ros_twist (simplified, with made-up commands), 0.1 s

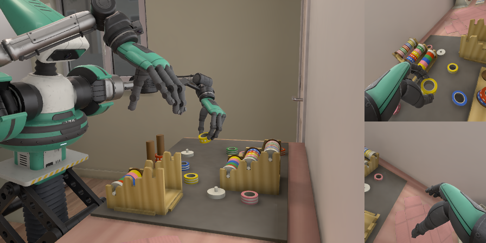R 553 -183 1159, 0 0 -100, 100 0 0, 96, tips 15 -12 123, 21 106 124, 4 106 125, -13 107 122, -28 104 102. L 494 279 980, -15 -26 -95, -86 51 0, 37, tips 15 -19 124, 24 -72 125, 6 -70 125, -9 -41 58, -21 -41 53. Base. Camera 878 -763 1260, -41 89 -20, 91 41 -4

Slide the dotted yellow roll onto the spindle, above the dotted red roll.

right_twist: {linear: {x: 0.000, y: 0.000, z: 0.000}, angular: {x: 0.00, y: 0.00, z: 0.00}}
right_gripper: {position: 0.096}
right_thumb: {thumb_x: 0.000, thumb_y: 0.000, thumb_z: 0.000}
right_index: {index_x: 0.000, index_y: 0.000, index_z: 0.000}
right_middle: {middle_x: 0.000, middle_y: 0.000, middle_z: 0.000}
right_ring: {ring_x: 0.000, ring_y: 0.000, ring_z: 0.000}
right_little: {little_x: 0.000, little_y: 0.000, little_z: 0.000}
left_twist: {linear: {x: -0.194, y: -0.129, z: 0.070}, angular: {x: 0.05, y: 0.05, z: -0.58}}
left_gripper: {position: 0.022}
left_thumb: {thumb_x: 0.000, thumb_y: 0.000, thumb_z: 0.000}
left_index: {index_x: 0.000, index_y: 0.000, index_z: 0.000}
left_middle: {middle_x: 0.000, middle_y: 0.000, middle_z: 0.000}
left_ring: {ring_x: 0.000, ring_y: 0.000, ring_z: 0.000}
left_little: {little_x: 0.000, little_y: 0.000, little_z: 0.000}
cmd_vel: {linear: {x: 0.000, y: 0.000}, angular: {z: 0.00}}
